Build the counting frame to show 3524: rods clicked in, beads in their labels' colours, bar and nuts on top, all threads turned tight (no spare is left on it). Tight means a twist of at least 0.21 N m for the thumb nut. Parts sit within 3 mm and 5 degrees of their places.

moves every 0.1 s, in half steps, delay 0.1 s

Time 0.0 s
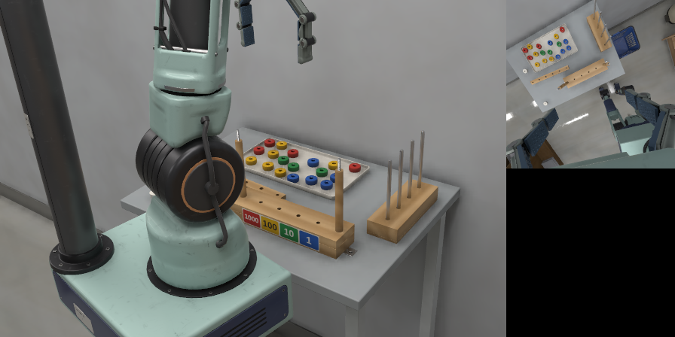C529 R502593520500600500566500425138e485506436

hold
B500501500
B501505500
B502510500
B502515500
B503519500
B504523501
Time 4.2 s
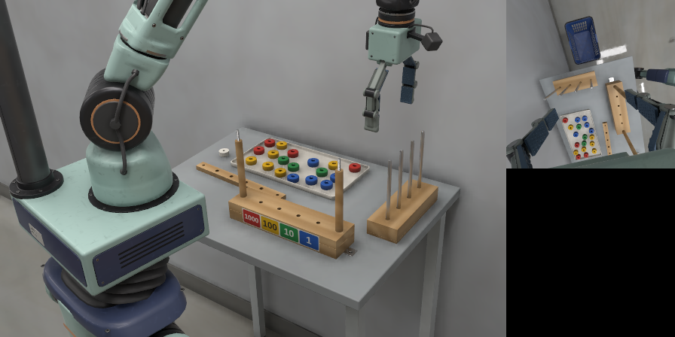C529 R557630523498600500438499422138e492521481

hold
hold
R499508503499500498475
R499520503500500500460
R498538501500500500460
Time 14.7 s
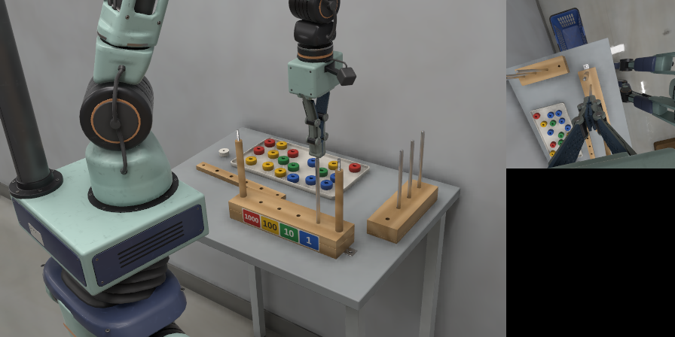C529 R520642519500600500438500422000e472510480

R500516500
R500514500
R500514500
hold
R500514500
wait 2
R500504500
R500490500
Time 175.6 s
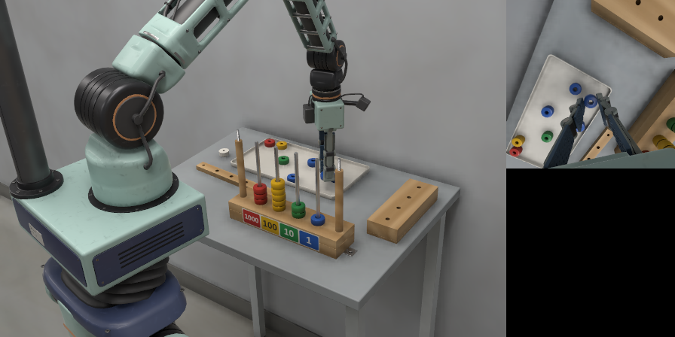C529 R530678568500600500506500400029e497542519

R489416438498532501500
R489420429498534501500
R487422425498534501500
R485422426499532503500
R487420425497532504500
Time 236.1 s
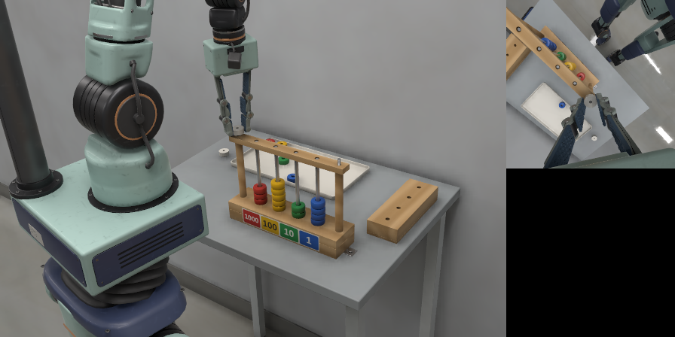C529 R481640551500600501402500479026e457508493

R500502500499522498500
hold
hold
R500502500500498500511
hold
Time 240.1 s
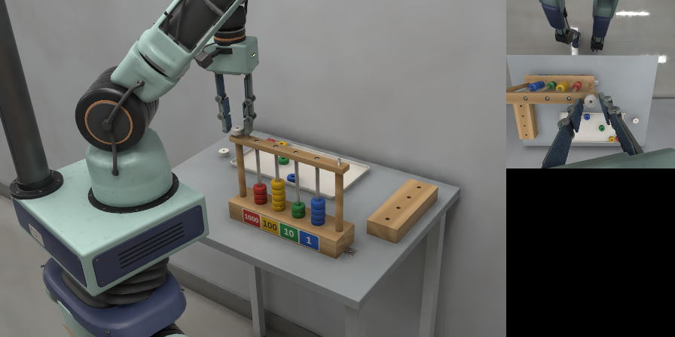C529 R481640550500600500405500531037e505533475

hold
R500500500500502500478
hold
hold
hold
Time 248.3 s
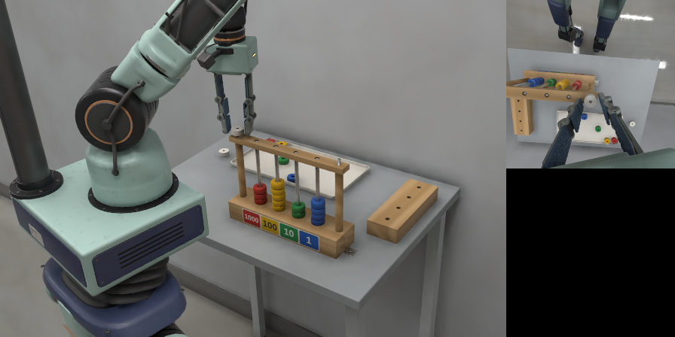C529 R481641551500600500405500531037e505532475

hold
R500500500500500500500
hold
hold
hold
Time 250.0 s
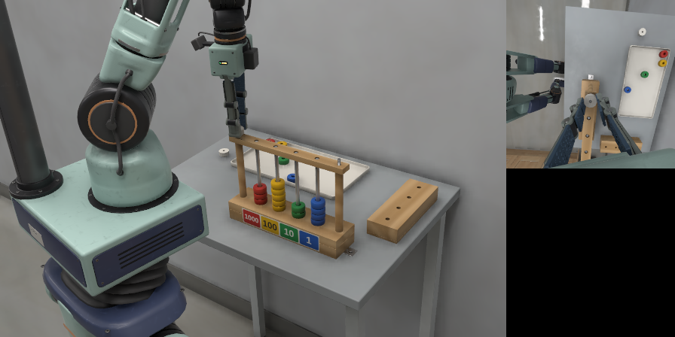C529 R481641550500600501551500586027e479514483

R497502504497608499500
R497502504498608501500e469490519
R499502503500608500500
R499502503500608500500
R500502504500608500500
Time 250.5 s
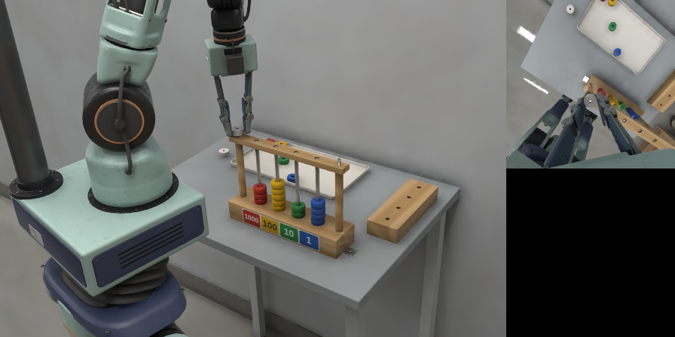C529 R481641550500600500600500500027e469510487

R500502504500608500500
R500502504500608500500
R502502504500608500500
R502502504502608499500e488498507
R502502504501608497500
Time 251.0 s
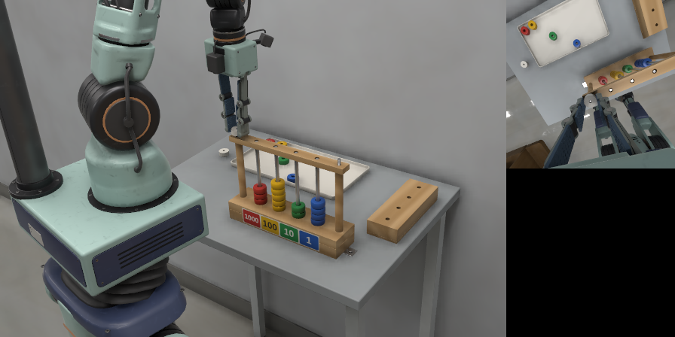C529 R480641550500600500552500414027e463509490

R502502504499608498500
R503502501500604500500
R503502501500582500500
R503502501499558498500
R503502501499548498500
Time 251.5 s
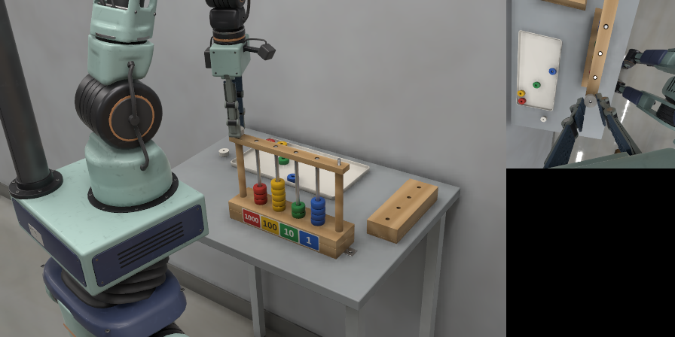C529 R480641550500600500471500404027e460509492

R502502499500546500500
R500502500500546500500
R500502500500546500500
R498502501500546500500
R498502501500546500500
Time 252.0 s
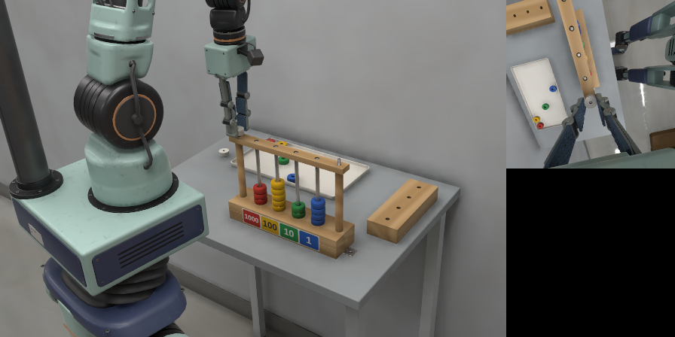C529 R481641550500600500434500425025e458508492

R498502501500546500500
R501502502500546500500
R501502502500536500500
R500502500500524500500
R500502500500518500500
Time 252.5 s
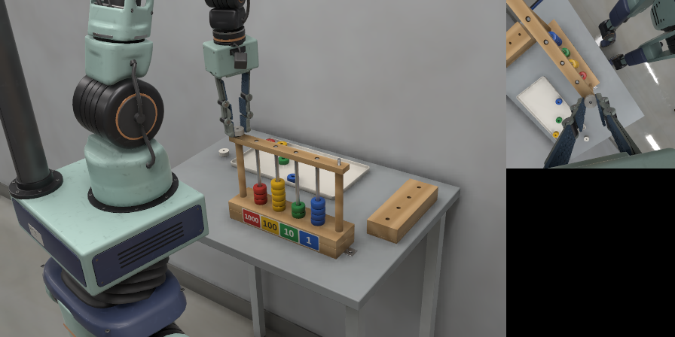C529 R481641550500600500413500451025e457508493

R500500500500494500500
hold
hold
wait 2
R500500500500498500517
hold
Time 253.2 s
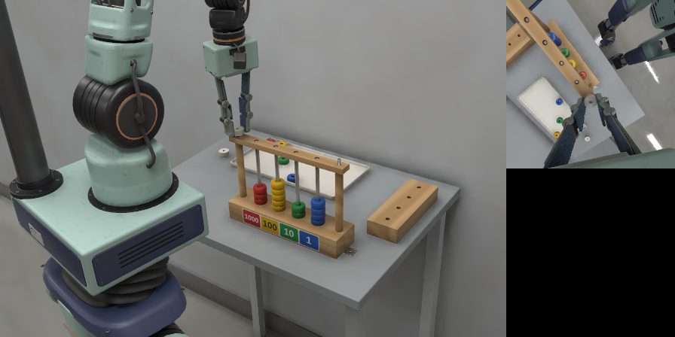C529 R481641550500600501414500450025e457508493

hold
hold
hold
hold
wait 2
R500488500
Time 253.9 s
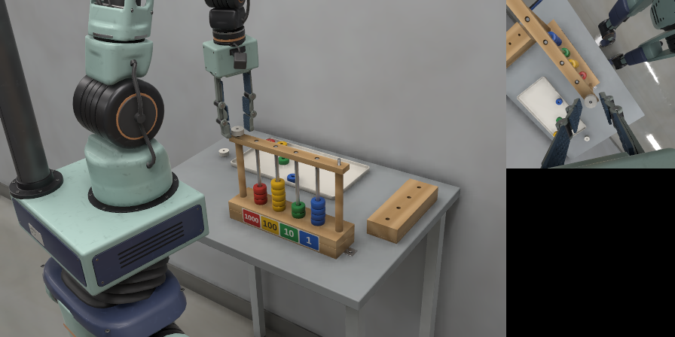C529 R481641550500600501414500449042e457508493

R500474500
R498462505500498500500
R498458517500494500500
R492474545500486500500
R486496571500476500500
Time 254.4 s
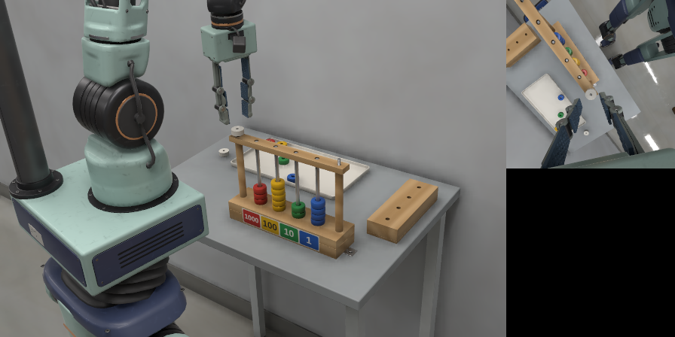C529 R480632555500600501417501444042e454507491

R483520586498468501500
R481534592500464500500
R480548590500464500500
R480556586502466499500
R482562585503466501500
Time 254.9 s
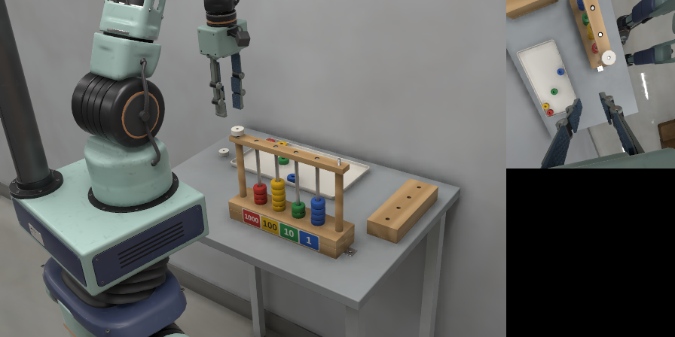C529 R475642579500600499439499421042e466517512

R484562584503464501500
R485562585502464499500e529564575
R483560586502464499500
R483560586503466501500
R482562585504466500500
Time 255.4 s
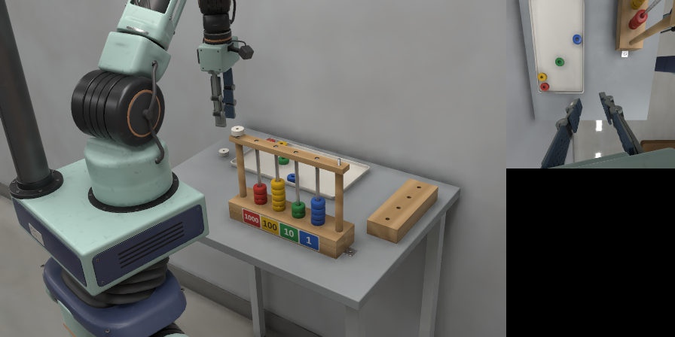C529 R470659602500600499468499405043e472536533

R483562582504464500500
R485564578503466501500
R489568560502474499500
R494568540504484498500
R497552520
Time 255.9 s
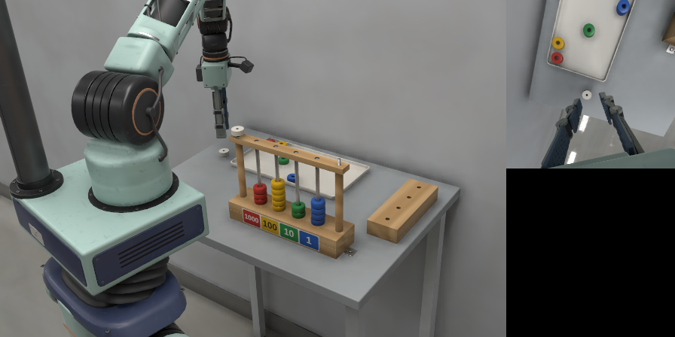C529 R467677620500600499494499400043e471557549

R499534507503498501500
R501516502
hold
hold
hold
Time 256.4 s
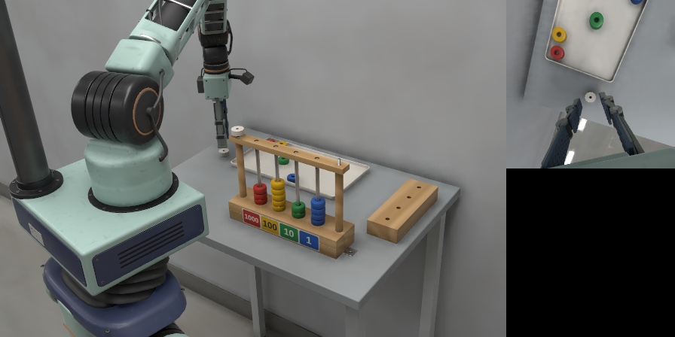C529 R466681621500600500495500400043e472560550

R500500500
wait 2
R500508500
R498516501
R498528501
R498534501e505526509
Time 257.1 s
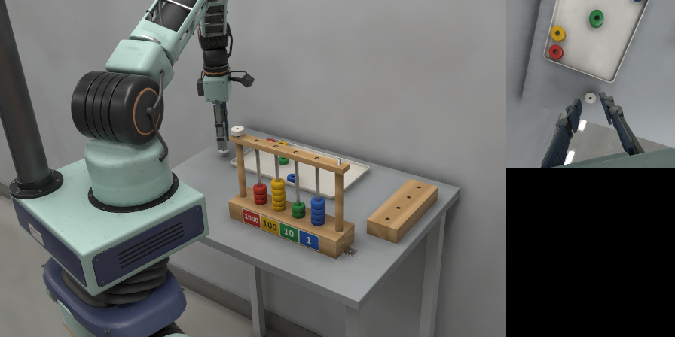C529 R466685621500600500495500400042e471562551

R498532501
R498520501
R500510500
hold
hold
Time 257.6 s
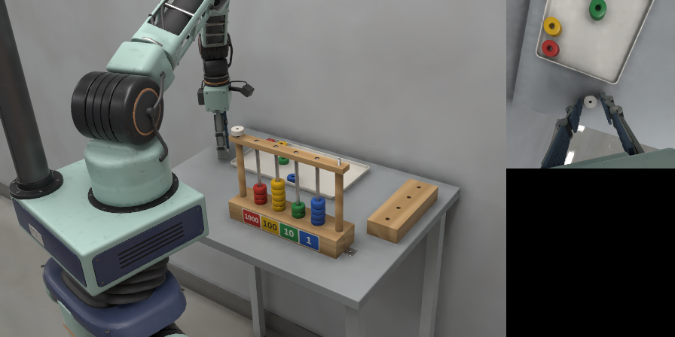C529 R466690621500600500495500400043e472566552

R500500500500500500473
hold
hold
hold
hold
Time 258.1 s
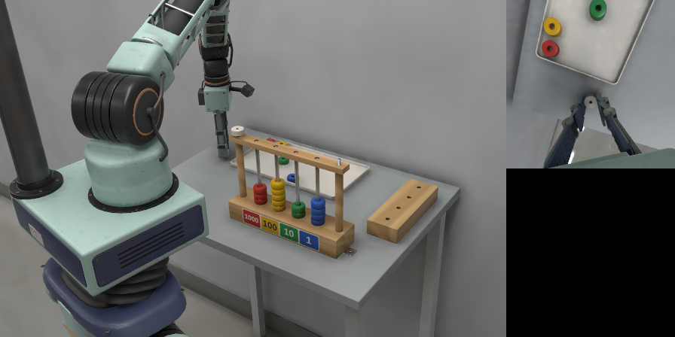C529 R466690621500600500495500400025e472566552

hold
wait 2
R500486500500498500500
R502470499500492500500
R508448489500486500500
R517434473500480500500
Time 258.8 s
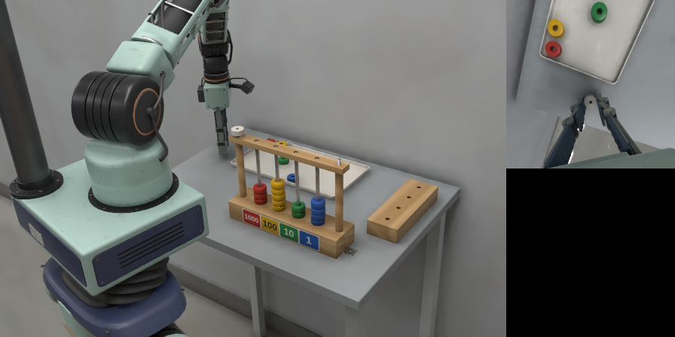C529 R466685621500600500499500400025e473561550

R533436448500478500500
R549450426498478501500
R555458416498480501500e546440434
R554462414498480501500
R556464413498480501500
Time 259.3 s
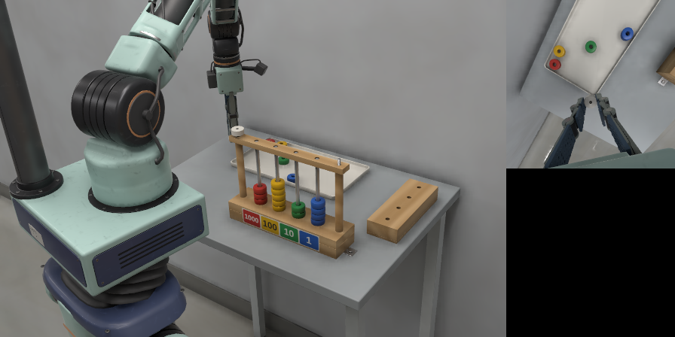C529 R477670603500600501518501402025e482543533

R556464415497480499500
R556462415497480499500
R556462415498480501500e527460424
R555462416498480501500e526464422
R556462415498480501500
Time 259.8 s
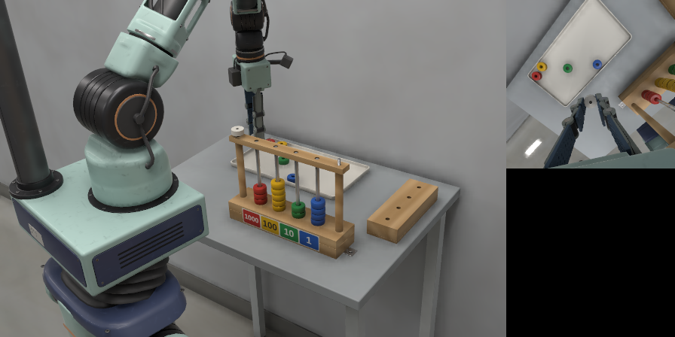C529 R493660580501600501537501407025e489530512

R556464415498480501500
R556464415498480501500
R556464415498480501500
R556462413498480501500
R556462413497480499500
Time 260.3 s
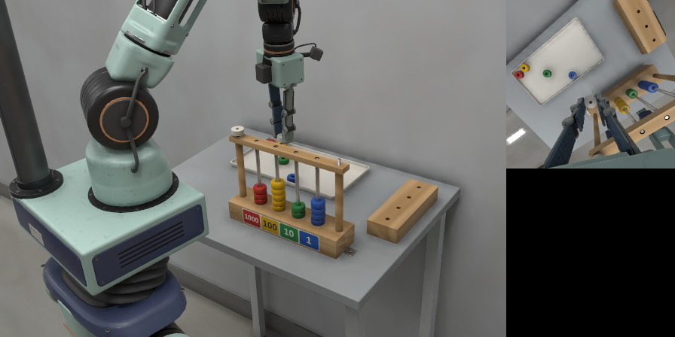C529 R508650556500600501554501416025e489521491

R556462415497480499500e490480431
R555464416498480501500
R556464415498480501500
R556464418500480500500
R556464418500480500500
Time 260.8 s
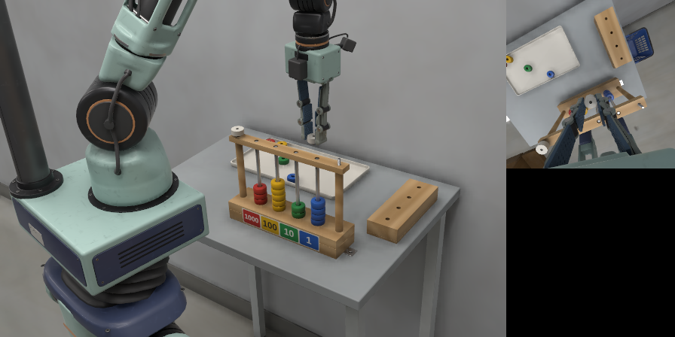C529 R523639533500600500569500428025e484516473

R549468426498482501500
R538476441497486499500e491498466
R526494463497490499500e501502477
R513508482
R506510494
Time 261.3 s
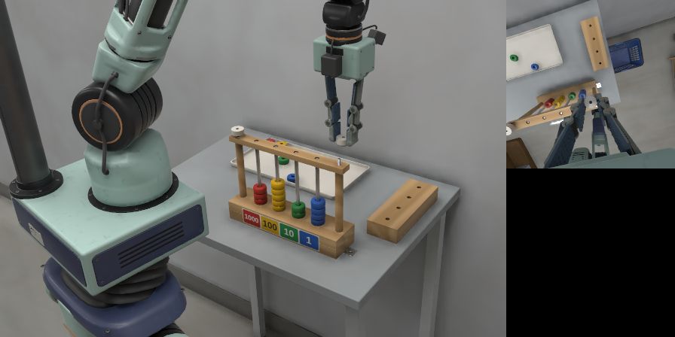C529 R533634517500600500578500438025e483515465

R502504499
hold
hold
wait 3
R493502492
R486502483
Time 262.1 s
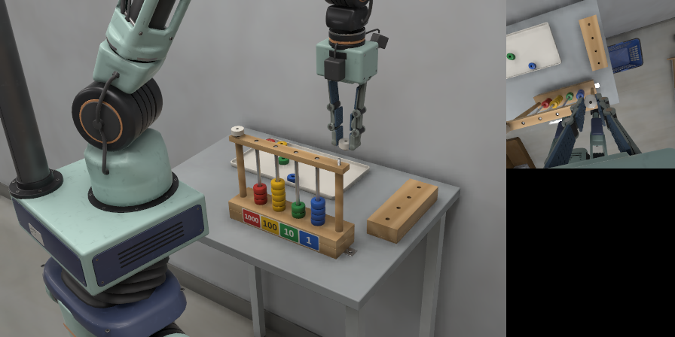C529 R534635517500600500578500438025e482515465

R483504477
R483506477
R490510485
R495514496
R499516498
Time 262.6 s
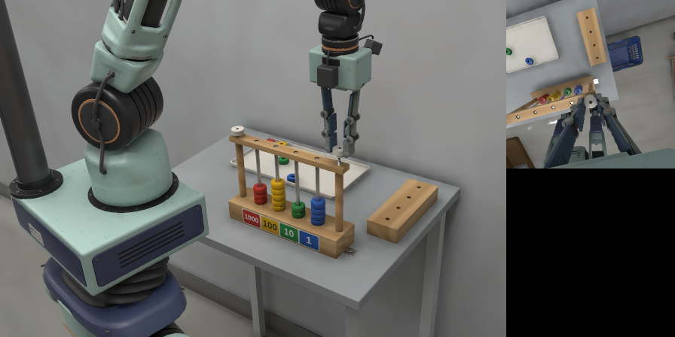C529 R530637512500600500578500438025e479514464

R500514500
R501512502
R501508502
R501504502
R501504502
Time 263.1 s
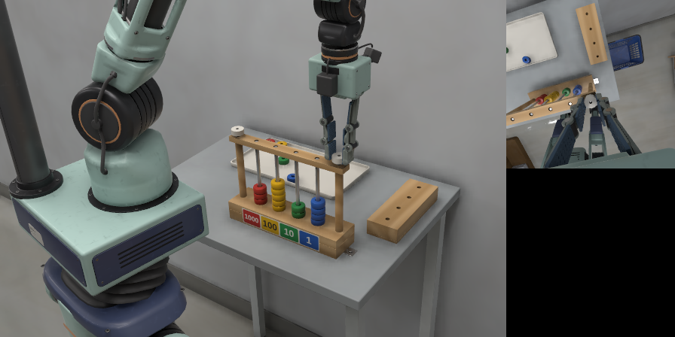C529 R530640512500600499578500438025e481515464

hold
hold
R501504502502542499500
R501504502502586499500
R501504502500600500500
R501504502500602500500e491496521
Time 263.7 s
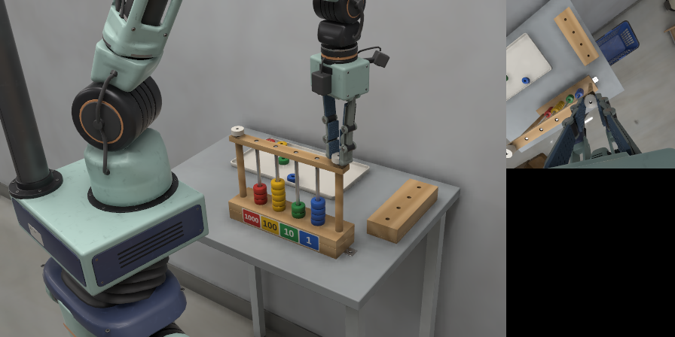C529 R530640512500600500539500408025e479513469

R501504502500604500500
R501504502500604500500
R501504502500604500500
R501504502500604500500
R501504502500604500500e494498514
